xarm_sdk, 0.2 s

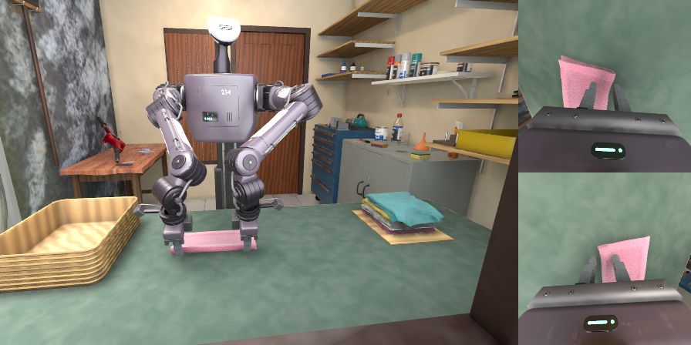R 524 -36 32, -34 -8 -94, -91 -22 35, 30. L 481 158 31, -34 -8 -94, 91 22 -35, 30. Base. Camera 1198 261 453, -96 -9 -27, -9 100 0
right.set_servo_cartesian([523.7, -36.4, 31.5, 159.5, 0.2, -76.6])
right.set_gripper_position(235)
left.set_servo_cartesian([480.5, 158.2, 31.0, -159.8, 0.2, 103.3])
left.set_gripper_position(233)
base.move(0.0, 0.0, 0.0)

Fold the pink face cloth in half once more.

right.set_servo_cartesian([528.6, -35.8, 43.9, 161.3, 0.3, -75.8])
left.set_servo_cartesian([484.9, 159.2, 44.5, -161.4, 0.2, 103.3])
base.move(-0.1, 0.1, 0.0)
